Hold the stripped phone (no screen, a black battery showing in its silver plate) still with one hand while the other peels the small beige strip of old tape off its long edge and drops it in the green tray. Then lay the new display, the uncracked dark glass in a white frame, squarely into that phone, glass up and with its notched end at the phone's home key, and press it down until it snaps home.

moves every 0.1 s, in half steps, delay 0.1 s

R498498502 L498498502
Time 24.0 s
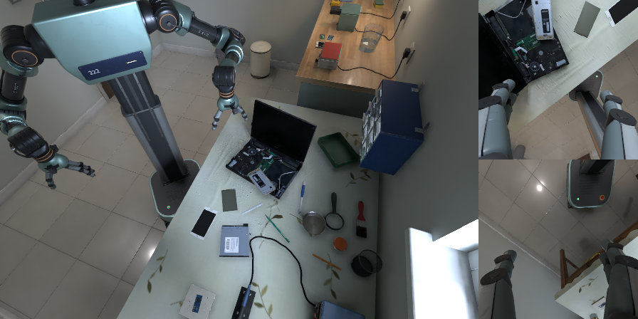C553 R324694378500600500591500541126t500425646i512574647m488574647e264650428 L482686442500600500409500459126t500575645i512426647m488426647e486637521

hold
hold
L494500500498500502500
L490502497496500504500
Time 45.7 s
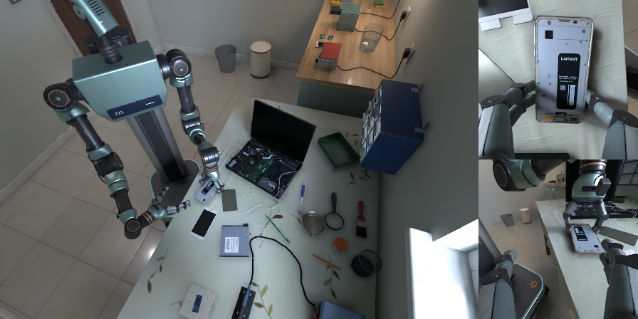C553 R414749384558527577580498440126t500425646i512574647m488574647e343710406 L455760404492599493421498562070t500547645i512460647m488461646e426722478

Lt500501500i500498500m500498500
Lt500502500i500497500m500497500
Lt500503500i500496499m500496500
Lt500505500i500492499m500490500
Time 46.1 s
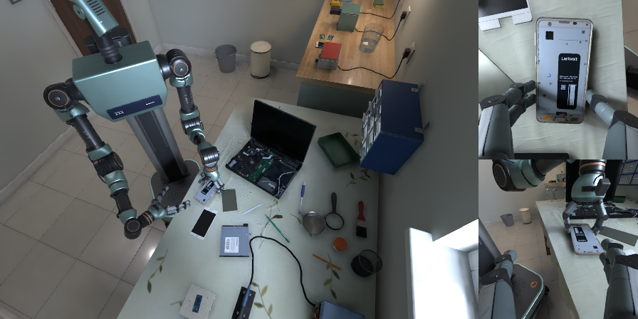C553 R413749384558527577580498440126t500425646i512574647m488574647e343710406 L454760404492599493421498562074t500550645i512458647m488460646e426722478

Lt500503500m500488500
Lt500499500i500495500m500487501
Lm500489501
Lm500491501
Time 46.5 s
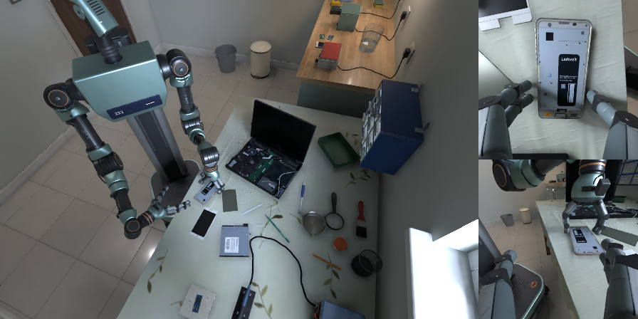C553 R414749384558527577580498440126t500425646i512574647m488574647e343710406 L454760404492599493421498562085t500553645i512451647m488452646e426722478

Lm500493500
hold
Lm500496500
Lm500498500
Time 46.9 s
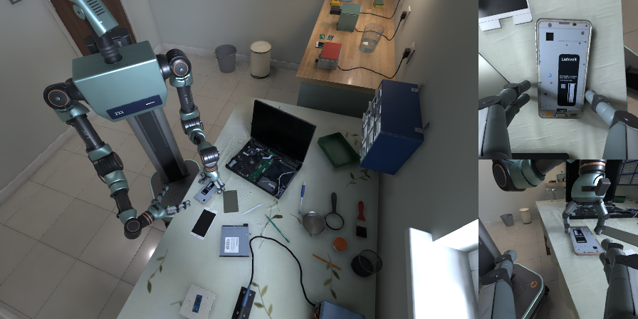C553 R413749384558527577580498440126t500425646i512574647m488574647e343710406 L454760404492599493421498562086t500551645i512450647m488447647e426722478

L500500502
L500498502m500499500
L502494502m500501500
L502488500
R504498506 L498484496m500503500
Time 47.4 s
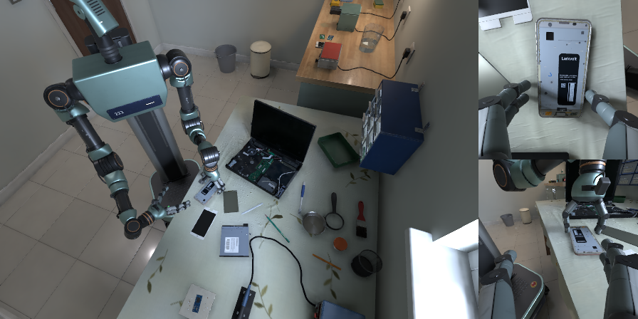C553 R414749384558527577580498440126t500425646i512574647m488574647e343710406 L455760404492599493421498562086t500551645i512450647m488446647e426722478

R513502513 L497484490502500502500m500503500
R524508522502500500500 L498490478504500504500m500503500
R534514529 L501496464504500506500
R536514529502502500500 L501498458506500504500
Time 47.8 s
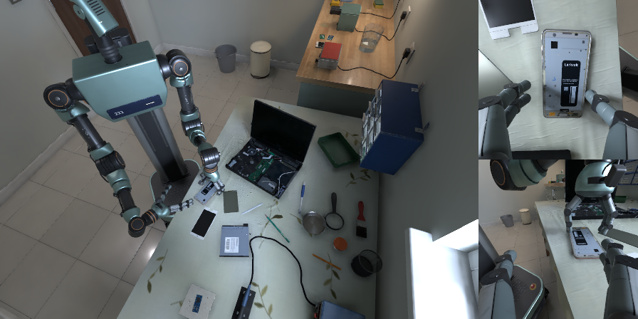C553 R418751388558526577580498440126t500425646i512574647m488574647e345710407 L454757400490599495421495561085t500551645i512450647m488449646e427721474

R530512524 L499498458508500501500
R521508520 L497498464510500499500
R513504515500500500500 L496500472508500499500
R509502511 L497500482504500498500
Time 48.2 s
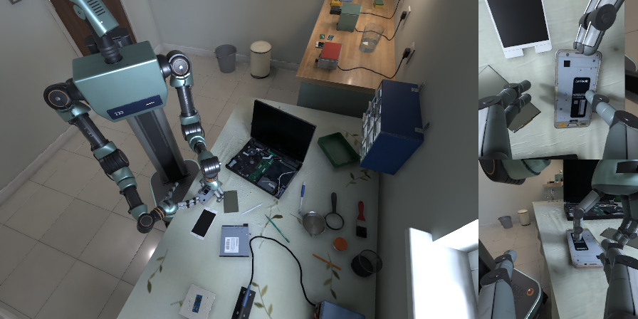C553 R424753392559526577580499440126t500425646i512574647m488574647e349709409 L455758391489599501421490561084t500551645i512450647m488450646e429717463

R507502509502500500500 L497498486504500498500
R506500506 L499498492
hold
hold
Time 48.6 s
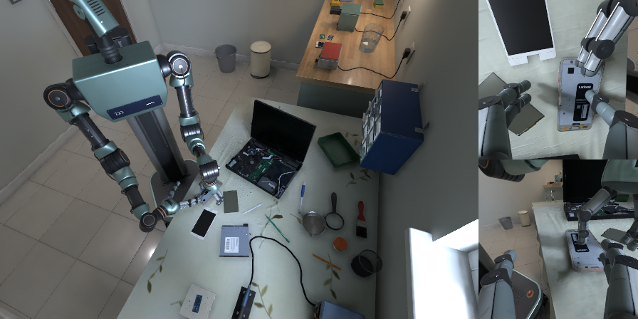C553 R426754394558525577580500440126t500425646i512574647m488574647e350709409 L454758389489599504421489561084t500551645i512450647m488450646e429715458

hold
Lt500501500i500499500m500499500
Lt500507502i500493501m500493501
Lt500516502i500484501m500485501
Lt500520500i500479500m500483501
Lt500513500i500483499m500483499
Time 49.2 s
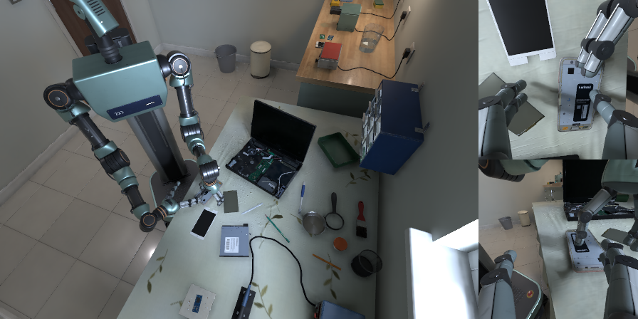C553 R425754394558525577580500440126t500425646i512574647m488574647e350709410 L454758389489599504421489561106t500562647i512439648m488439648e429716458

Lt500509498
hold
Lt500503499
hold
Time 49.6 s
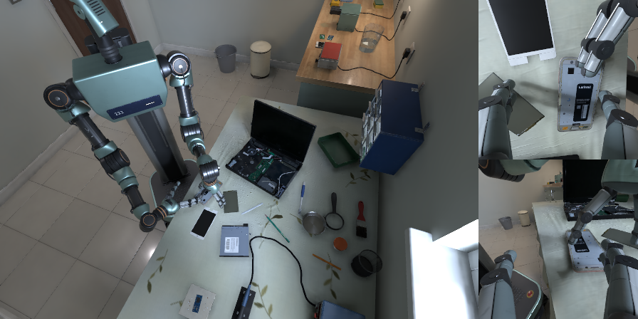C553 R425754394558525577580500440126t500425646i512574647m488574647e350709410 L454758389489599504421489561126t500574646i512426647m488426646e429716458

R502502504 Lt500489500i500508500m500509500
R508508507498502498500 Lt500487500i500512500m500512500
R509510509 Lt500489500i500511500m500512500
R508510507498502498500 Lt500492499i500510499m500511499
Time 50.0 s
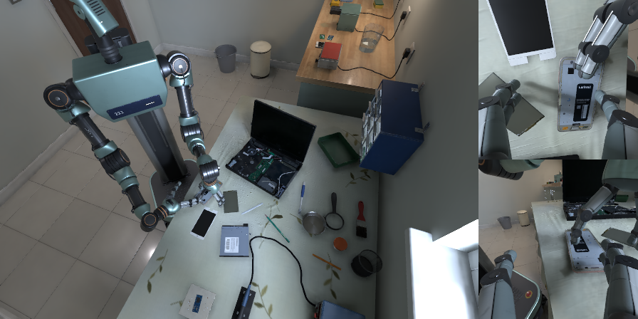C553 R427756394559525577579498439126t500425646i512574647m488574647e351708410 L454758389489599504421489561111t500564646i512436647m488436647e429716458

R504508504498500498500 Lt500494500i500510500m500511500
R502506502498500498500 Lt500494500i500511500m500512500
R500504502 Lt500494500i500512500m500512500
R498502502 Lt500494500i500511498m500512496
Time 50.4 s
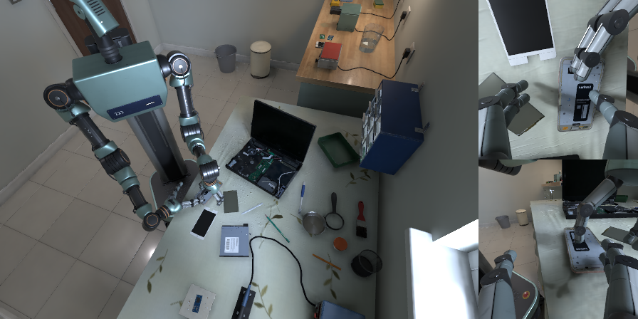C553 R428758395560525576579497439126t500425646i512574647m488574647e351708409 L454758389489599504421489561091t500557646i512448647m488449647e429716458

R498502502 Lt500493500i500511493m500512491
Lt500492500i500512487m500514485
Lt500491497i500512486m500511488
Lt500491493i500511490m500510492
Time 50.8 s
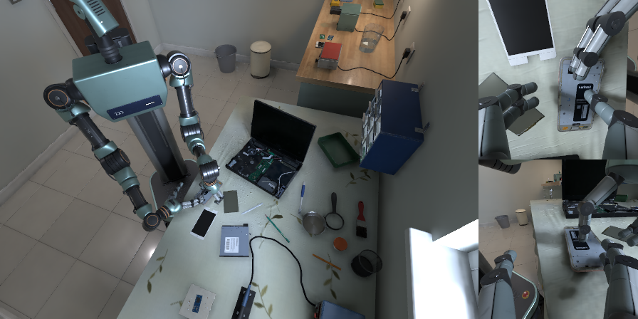C553 R428758395560525576579497439126t500425646i512574647m488574647e352707408 L454758389489599504421489561066t500548646i512464638m488467635e429716458

Lt500491490i500511495m500510497
Lt500488487i500510499m500512499
R498504502 Lt500489490i500512500m500512500
R500510502 Lt500491494i500512500m500512500
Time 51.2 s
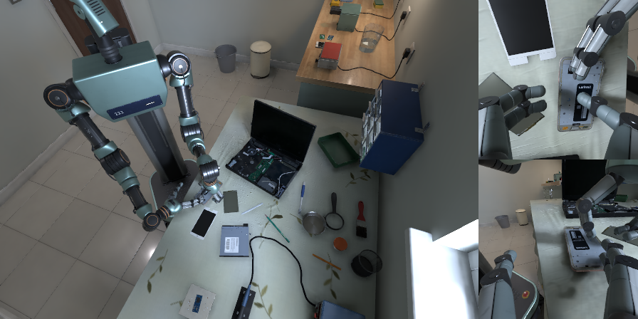C553 R428759395560525576579497439126t500425646i512574647m488574647e352707408 L454758389489599504421489561039t500534634i512477631m488479630e429716458

R500512502 Lt500494498i500511500m500505500
R498512502 Lt500495500i500505500m500505500
R498514502 Lt500495500i500504500
R498516502 Lt500488500
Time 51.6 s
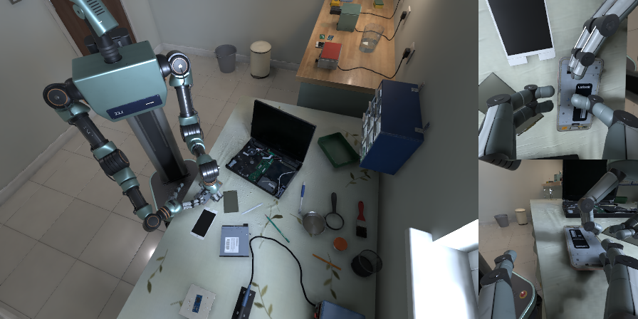C553 R428760395560524576579494439126t500425646i512574647m488573647e352706406 L454758389490599504421489561022t500526630i512487631m488487631e429715458

R498518502 Lt500495499i500503499m500502499
R498518504 Lt500488494i500509495m500509495
Rm500503499 L502500498t500495500i500500499m500501500
R498518504 Lt500496501i500498501m500499501
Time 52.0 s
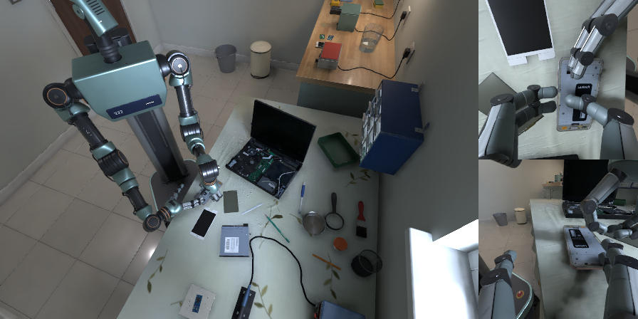C553 R428760395561523576579491439126t500425646i512574647m488572647e353704404 L454758389490599504421489561006t500515627i512493629m488492628e429715458

R498518504 Lt500501502i500497502m500497502
Lt500493495i500505497m500505497
R498518506m500504499 Lt500498501i500499501m500499501
Lt500499501i500498501m500498501
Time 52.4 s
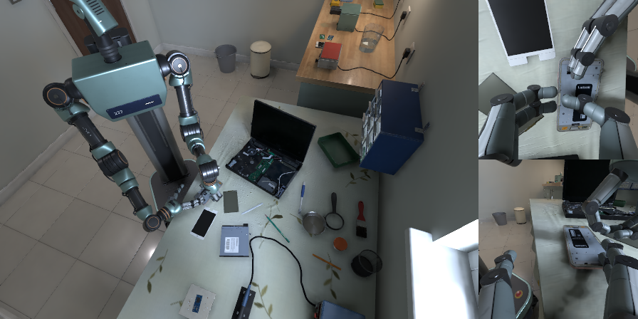C553 R428761394561523576579489439126t500425646i512574647m488572647e353704403 L454758389490599504421490561001t500511627i512493629m488493629e429715458

Rm500505498 Lt500502503
R498518504
hold
Rm500506498
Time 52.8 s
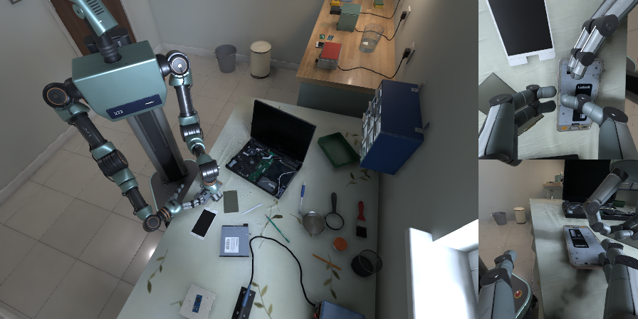C553 R428761394561523576579489439126t500425646i512574647m488572647e353704403 L454758389490599504421490561005t500512629i512489630m488490630e429715458

L502502500
Rm500507497 L502512500
R498518506 L502522498
L500522498
Rm500507497 L500518498
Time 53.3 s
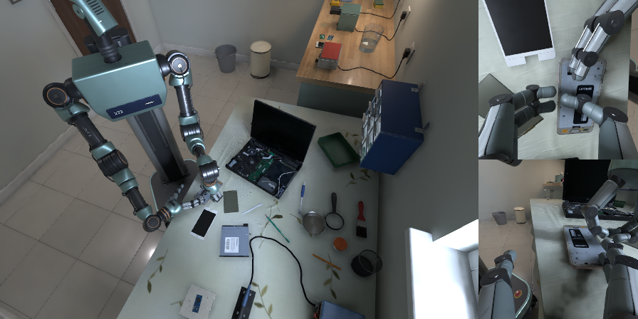C553 R428761395561523576579489440126t500425646i512574647m488573647e353704403 L454760389490599504421489561005t500512629i512489630m488489630e429716458

R498518504 L502514498500498502500
Rm500507497 L502510498
L504508498
hold
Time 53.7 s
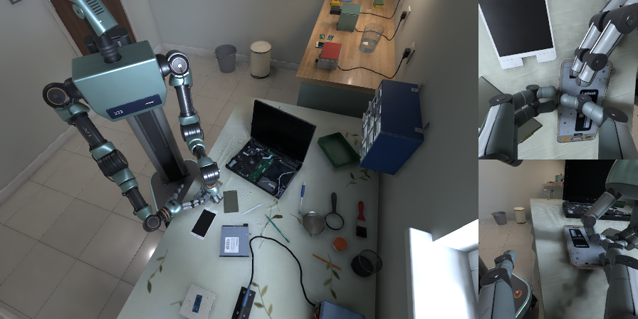C553 R428761395561523576579489440126t500425646i512574647m488573647e353703403 L454763389489599504421489560005t500512629i512489630m488489630e430716459

L502502500
Rm500508497
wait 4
L504502496
L506504496
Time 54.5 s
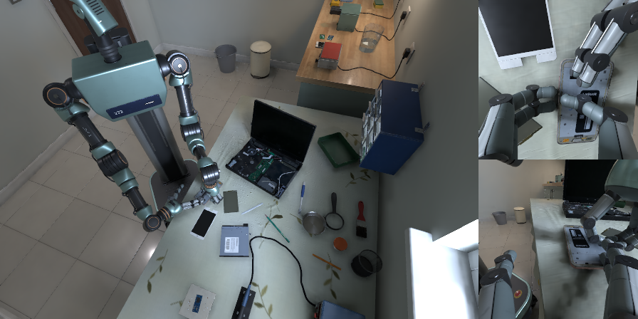C553 R428761395561523576579489440126t500425646i512574647m488574647e353703403 L454763389489599504421489560005t500512629i512489630m488489630e430716459

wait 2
L502502498
hold
Rm500508496 L500502500500500498500
hold
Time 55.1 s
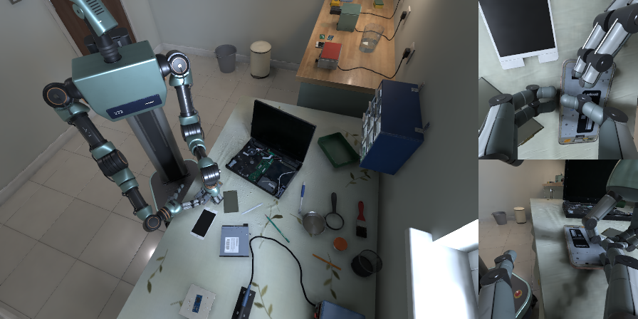C553 R428761395561523576579489440126t500425646i512574647m488574647e353703403 L454764388489599504421489560005t500512629i512489630m488489630e430716458

L500504500
hold
L502502498t500501501
hold
Rm500507497 L504502498
L506502498
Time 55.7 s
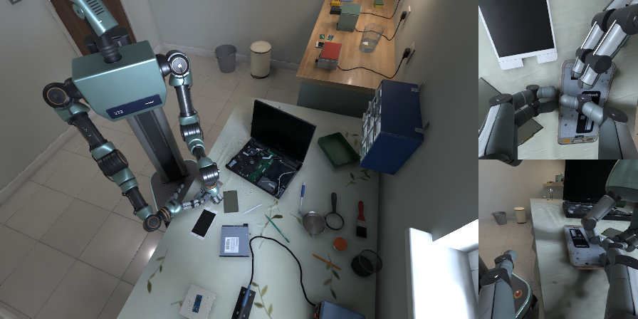C553 R428761395561523576579489440126t500425646i512574647m488574646e353703403 L454764388490599504421490560005t500512629i512489630m488489630e429716458

Lt500501501
L506504498
L506502498
R498520502m500507498
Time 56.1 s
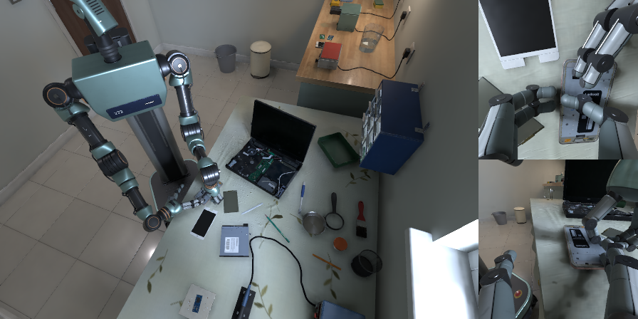C553 R428761395561523576579489440126t500425646i512574647m488574646e353703403 L454764388490599504421490560006t500512629i512489630m488489630e430716458

hold
hold
Lt500500501
hold
hold
Rm500507496 L504504498
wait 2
L504504496
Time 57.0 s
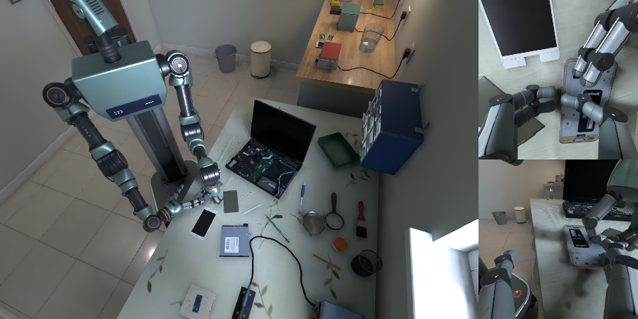C553 R428761395561523576579488440126t500425646i512574647m488575646e353703402 L455764388490599504421490560006t500512630i512489630m488489630e430716458

hold
hold
Rm500506498 L506504500
L508504501t500499500
Rm500505498
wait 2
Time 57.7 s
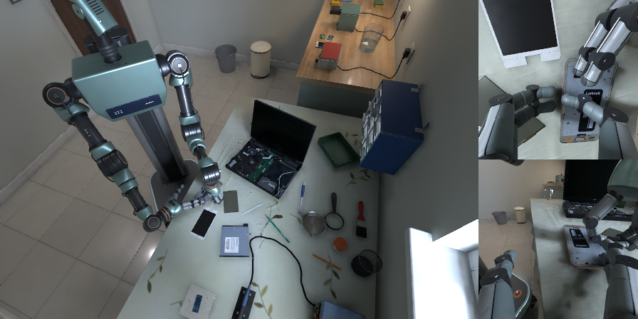C553 R428761395561523576579488440126t500425646i512574647m488575646e353703402 L455763388490599504421490560007t500513630i512489630m488489630e431716458

Lt500498499
L508504503
hold
Rm500505498
Lt500497499
Rm500504498
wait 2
L508502501
L510500501t500497498
L510498501
hold
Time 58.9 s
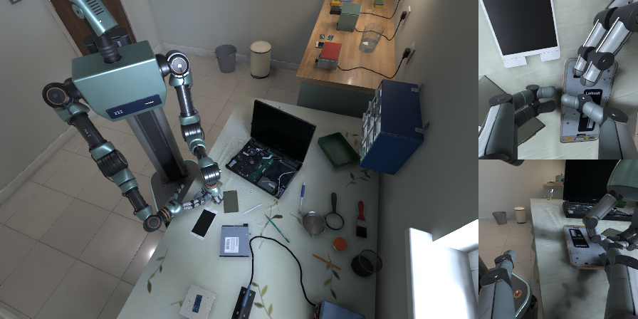C553 R428761395561523576579488440126t500425646i512574647m488574646e354702402 L455763388490599504421490560006t500513630i512489630m488489630e431716458

Rm500504499 L510498501
L512496503t500496497
hold
L506500500t500499500
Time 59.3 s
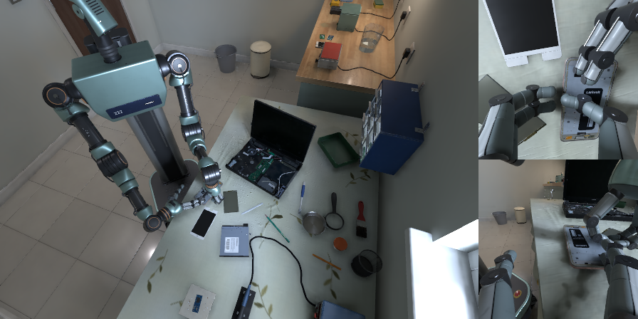C553 R428761394561523576579488440126t500425646i512574647m488574647e354702402 L456763389490599504421490560005t500511629i512489630m488489630e431716458

Rm500504498 L504500500t500502501
hold
L504500500t500502501
L504498500
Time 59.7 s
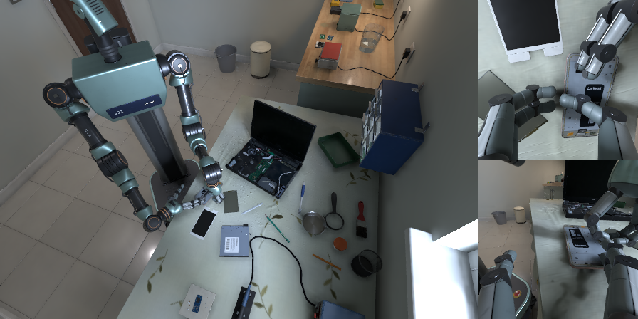C553 R428761394561523576579488440126t500425646i512574647m488574647e353703402 L457762389490599504421490560005t500511629i512489630m488489630e432716459

L504498502
L504500502
L504502502
hold
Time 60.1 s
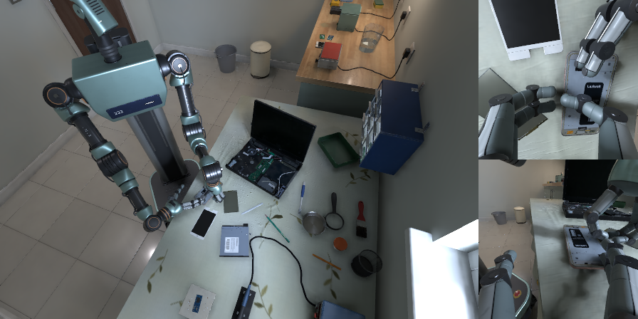C553 R428761394561523576579488440126t500425646i512574647m488574646e353703402 L457762390490599504421490560005t500512629i512489630m488489630e432716459

hold
hold
Rm500503499 L494500494500500502500
L487498491
L487502491
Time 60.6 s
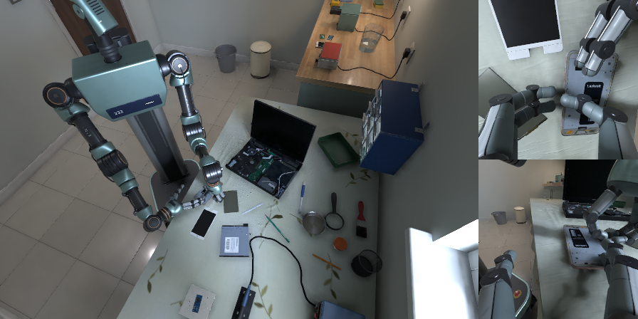C553 R428761394561523576579488440126t500425646i512574647m488574646e353703402 L457762389490599503421490560005t500512629i512489630m488489630e432716459

L491506491
L496508494
L500508498
L502508500
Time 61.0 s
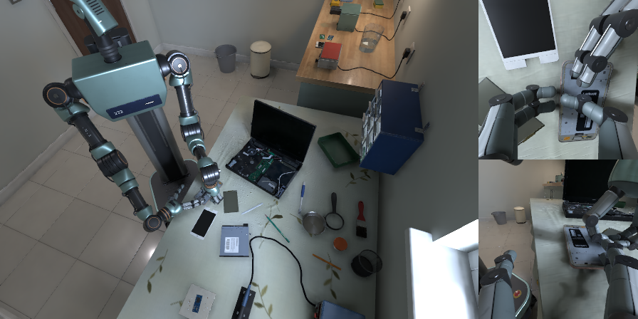C553 R428761394561523576579488440126t500425646i512574647m488574647e353703402 L454762388489599503421489560005t500512629i512489630m488489630e430715458

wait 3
L502502498
hold
L502504498
hold
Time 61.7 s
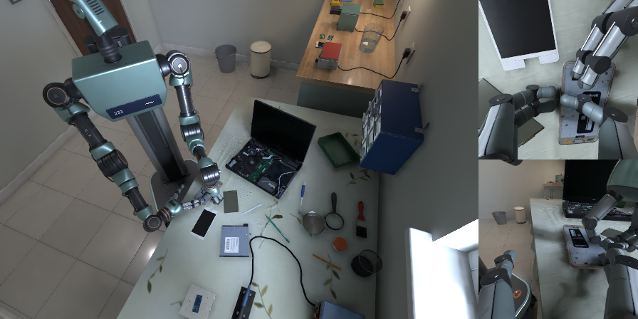C553 R428761394561523576579488440126t500425646i512574647m488574647e353703402 L454763388489599503421489560005t500512629i512489630m488489630e430715458

L502504500
L504504498
hold
L506502498
Lt500500501
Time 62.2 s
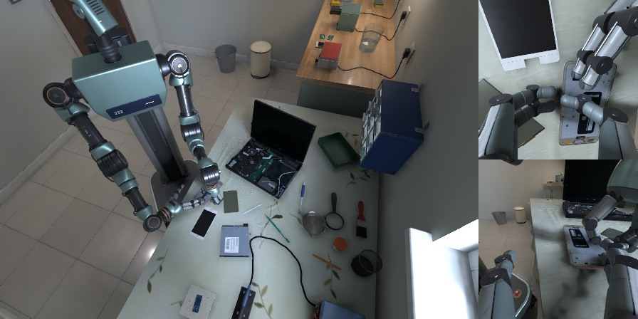C553 R428761394561523576579488440126t500425646i512574647m488574646e353703402 L454764388489599503421489560005t500512629i512489630m488489630e430715458

L506504498
hold
hold
L506506502
hold
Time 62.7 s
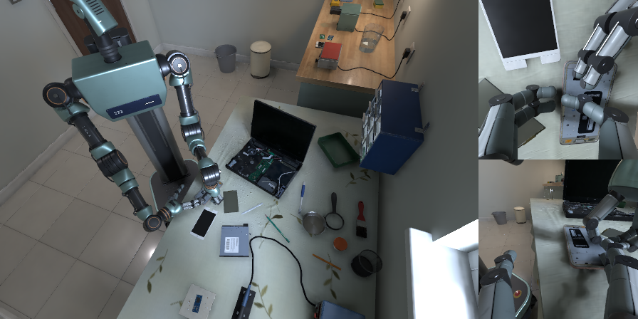C553 R428761395561523576579488440126t500425646i512574647m488575646e353702402 L454764388489599503421489560006t500513630i512489630m488489630e431715458

Rm500502499 L506504504
L506504504t500499500
hold
Lt500499500
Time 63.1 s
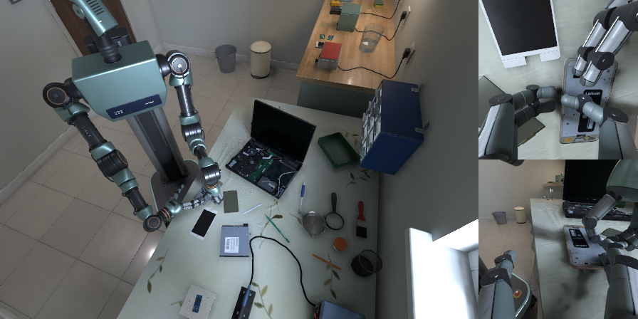C553 R428761394561523576579488440126t500425646i512574647m488574647e354702402 L455764388489599503421489560006t500512629i512489630m488489630e431716458

hold
Rm500502500
hold
L506504502
Lt500498500
Rm500502499
hold
hold
Rm500502499
L508502503
hold
Lt500499500
hold
hold
hold
L508500503
hold
hold
Rm500502499 Lt500498499
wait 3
L506500504t500498498
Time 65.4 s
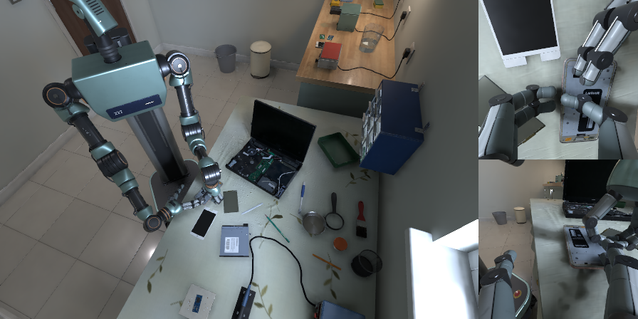C553 R428761394561523576579488440126t500425646i512574647m488574646e354702402 L455763388489599503421489560006t500512630i512489630m488489630e431716459

hold
hold
hold
L508500503
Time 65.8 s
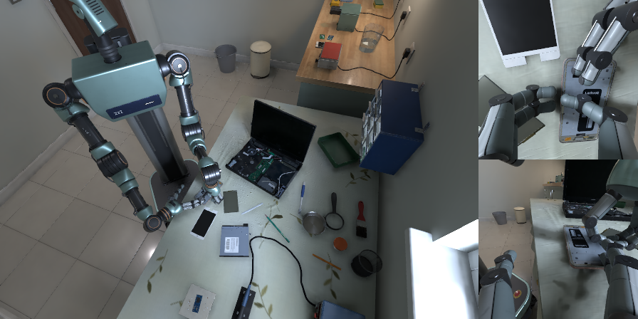C553 R428761394561523576579488440126t500425646i512574647m488574646e354702402 L455763388489599503421489560005t500512630i512489630m488489630e431716459

L508500503
hold
L506502502
hold
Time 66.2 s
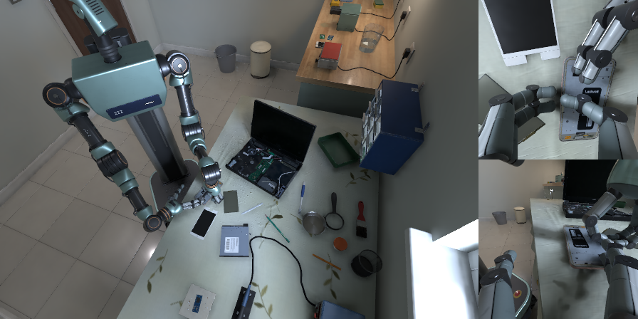C553 R428761394561523576579488440126t500425646i512574647m488574646e354702402 L455763389489599503421489560005t500512629i512489630m488489630e431716459

hold
L504502500494500506500
L506502502487500511500
Rm500501500 L506502502483500513500
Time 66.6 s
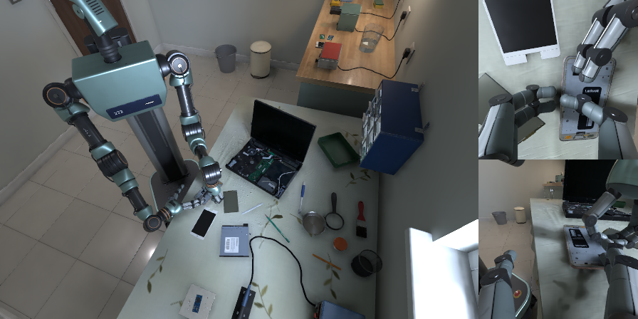C553 R428761394561523576579488440126t500425646i512574647m488574646e354703402 L455763389488599502421489560005t500511629i512489630m488489630e432716460

L504502502483500513500t500500501
L502500500483500513500
L502500500483500513500t500501501
L502500500483500513500
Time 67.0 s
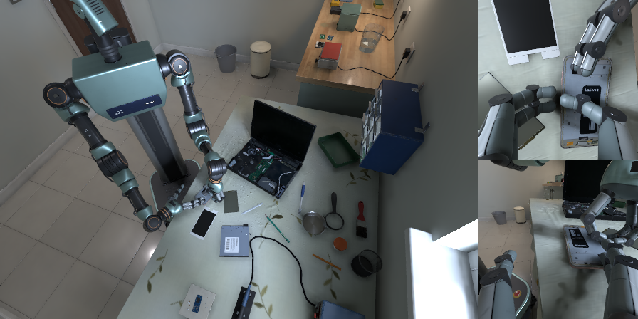C553 R428761394561523576579488440126t500425646i512574647m488574647e353703402 L456763389479597489422490561005t500511629i512489630m488489630e436718467

Rm500502499 L504502500485500513500
L504502498489500509500t500501500
hold
hold
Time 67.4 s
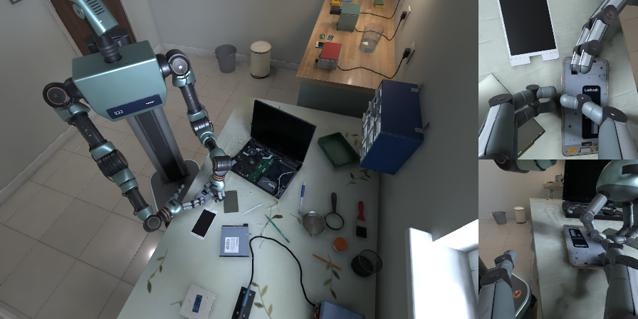C553 R428761394561523576579488440126t500425646i512574647m488574647e353703402 L456763389471593479423490563005t500512629i512489630m488489630e440719472

L500500500
hold
hold
L502502498
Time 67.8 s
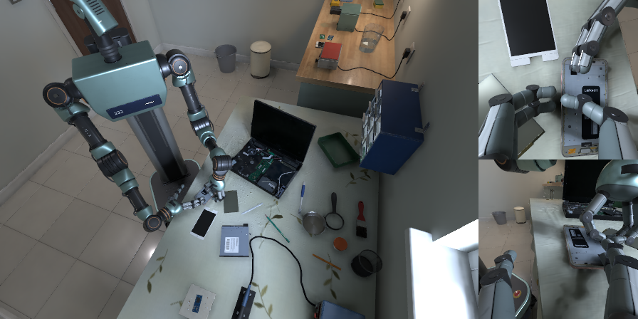C553 R428761394561523576579488440126t500425646i512574647m488574646e353703402 L455762389471593479423490563006t500512630i512489630m488489630e440719473

L502500498
L502498498
L502496498
L502494498
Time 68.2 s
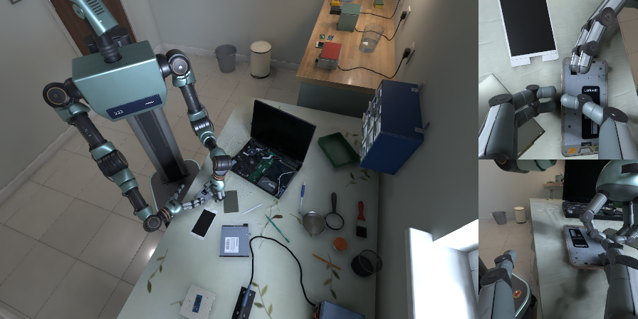C553 R428761394561523576579488440126t500425646i512574647m488574647e353703402 L455762389471593479423490563006t500512630i512489630m488489630e440719473

L502490498
L502486500
L502484500
L502484498
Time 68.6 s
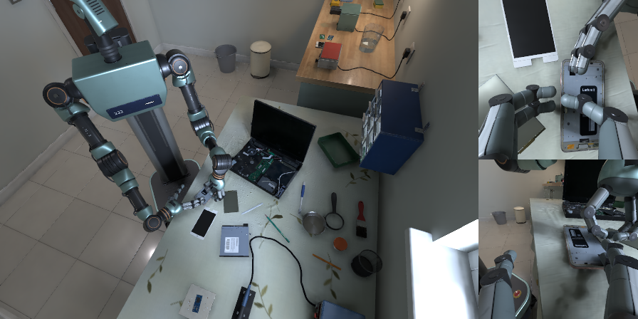C553 R428761394561523576579488440126t500425646i512574647m488574647e353703402 L456760389471593479423490563006t500512630i512489630m488489630e440719472

L502486498
L502490498
L500494498
hold
